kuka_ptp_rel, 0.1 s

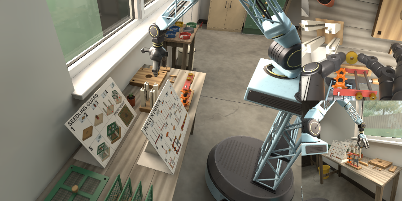R joints -38 39 -31 103 25 42 66, 718 165 228, 6 -3 -100, 31 -95 4, 25, tips 0 -25 175, 30 95 176, 0 23 178, -30 95 176. Torso joints 519. Camera 125 1133 877, 44 -66 -61, -84 -54 -3

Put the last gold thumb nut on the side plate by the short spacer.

PTP_REL {A1 2.54, A2 -2.52, A3 2.95, A4 2.26, A5 -1.36, A6 -0.10, A7 -8.88}
GRIP(9.5)
SET_thumb({thumb_x 0.0, thumb_y 1.0, thumb_z -0.5})
SET_middle({middle_x 0.0, middle_y -2.0, middle_z -1.0})
